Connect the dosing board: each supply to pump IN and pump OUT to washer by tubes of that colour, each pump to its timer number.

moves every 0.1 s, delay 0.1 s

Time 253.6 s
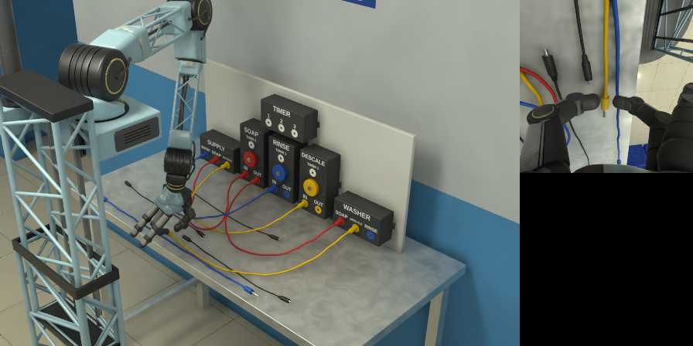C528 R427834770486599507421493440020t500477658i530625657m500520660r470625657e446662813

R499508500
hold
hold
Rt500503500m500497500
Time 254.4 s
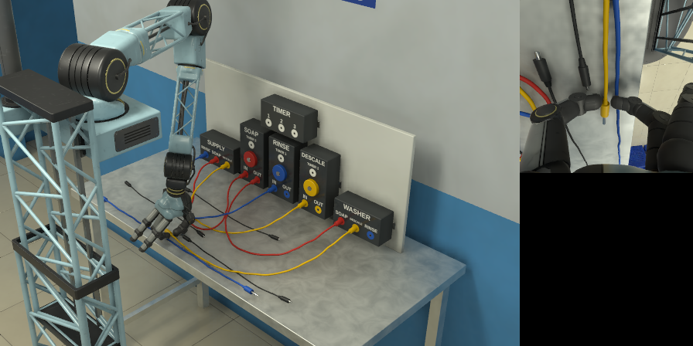C528 R426837770486599506421493440011t500482658i530625657m500516659r470625657e445664813

Rm500496501
R501501501t500504500m500502501
Rt500504500
Rt500504500
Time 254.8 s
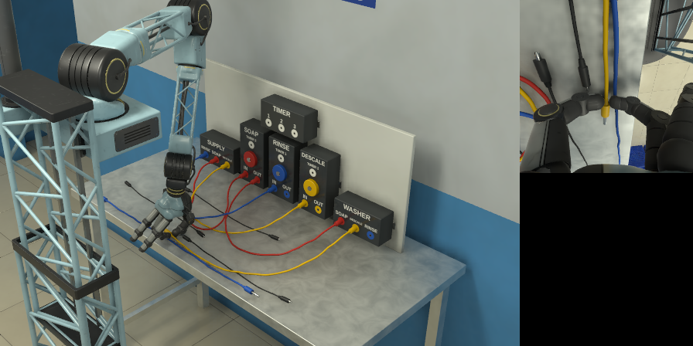C528 R427837770486599506421493440006t500485658i530625657m500515659r470625657e445664813

Rt500504500
Rt500504500
Rt500504500
Rt500499500m500501501
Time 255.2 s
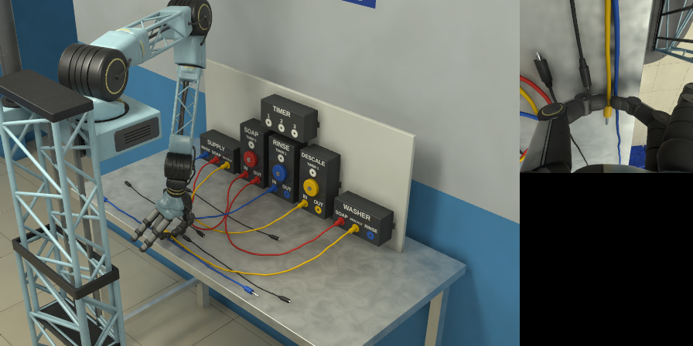C528 R427837770486599506421493440002t500490658i530625657m500516659r470625657e446664813

Rt500501498i500498501m500496499r500498502
R500495500t500502498i500497503r500496504
R500486500i500496503
R500479501i500494505m500496499e503477498
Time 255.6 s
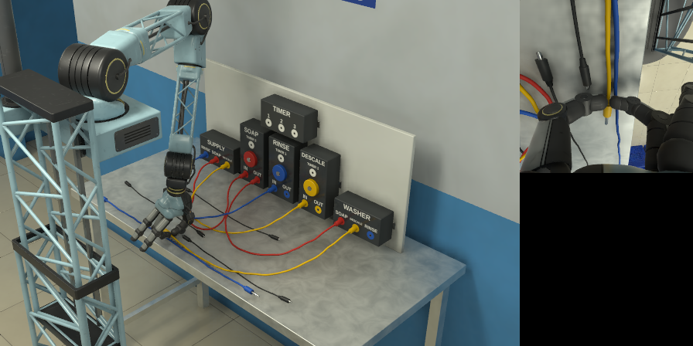C528 R427835770486599507421493440001t500490657i530622659m500515659r470622660e445661813

R500477500t500503498m500495498r500498502e504475497
R500482500i500493505r500497502
R500491499t500504498i500494504m500494497r500497502
Ri500494504m500493497r500498502
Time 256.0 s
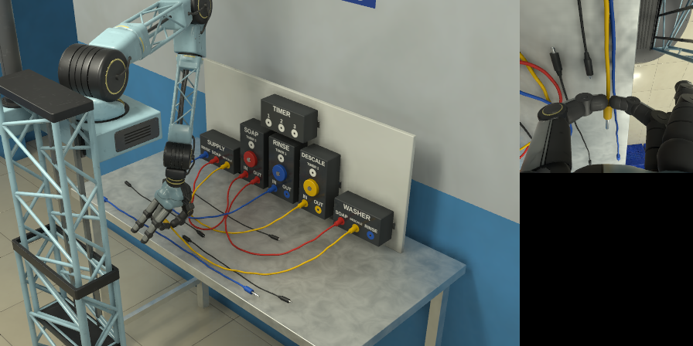C528 R427827770486599507421493440001t500490657i530614665m500514659r470615665e446654813

Rt500505497i500496503m500492496r500501499
Rt500505497i500496503m500491496
Rt500506497i500496502m500491495r500500499
Ri500496502m500490495r500496503
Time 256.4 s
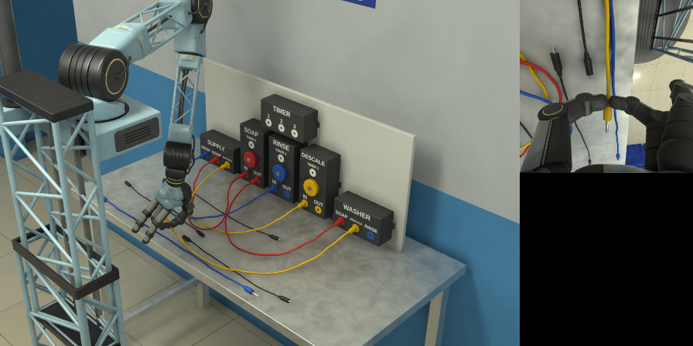C528 R427827770486599507421493440000t500490657i530610668m500514659r470615665e446654813

Rt500507496i500497502m500489494r500493505
R500498500500502500500i500500501m500488494
R500493500500507500500t500508495i500502499m500487493r500498501
R500487500500514500500
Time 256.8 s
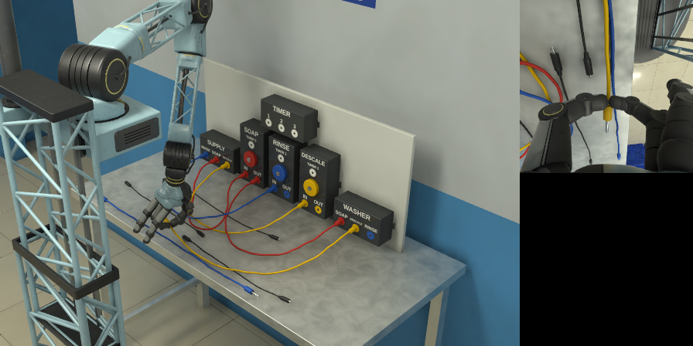C528 R427826770486599507418493443000t500491657i530608670m500514660r470609669e447653812

R500482499500520500500t500509495m500486492r500500499
R510481504500522500500t500509494i500501499m500485491
R526483511500520500500
R543486518500517499500t500510493m500483490e539470471
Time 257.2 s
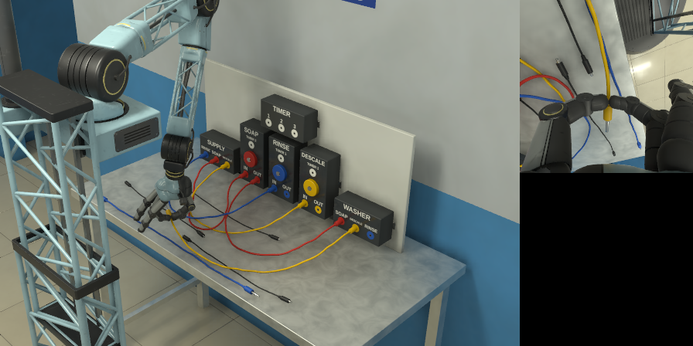C528 R429820772489599510406493466000t500491657i530609669m500514660r470609668e452647809

R553490522500513499500t500511493r500499501
R557492524500511499500i500499501m500482489
R558492525500510499500
R559492523501511499500t500512492i500498501m500480488r500498501
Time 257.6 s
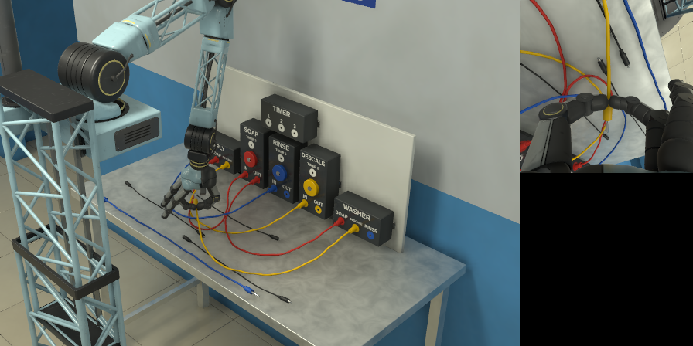C528 R452815781493599512401494485000t500491658i530609669m500514660r470608669e468635796

R560494519500512499500
R561496512500514499500t500513492i500498501m500479487r500498501
R561498505500516498500
R561500496500518498500t500514491i500498501m500478486r500499501
